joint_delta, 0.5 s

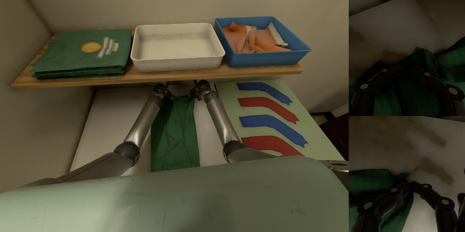R joints 20 7 -9 82 -16 -70 105, 688 -211 779, 50 0 -86, 15 -98 9, 0, tips 0 -4 143, 23 87 140, 0 11 148, -23 86 141. L joints 27 -10 -22 66 0 -62 86, 699 -25 770, 50 -19 -85, -46 -88 -7, 12, tips 0 16 145, 23 -102 129, 0 -14 147, -23 -102 130. Torso joints 747. Base. Head -6 59. Camera 122 -8 1458, 51 -6 -86, -11 -99 0

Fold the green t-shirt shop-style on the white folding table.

R500489523497485497495523t500483502i500515489m500509498r500517488 L501500499498501501500502t500502501i500500500m500500500r500499499 B500500500
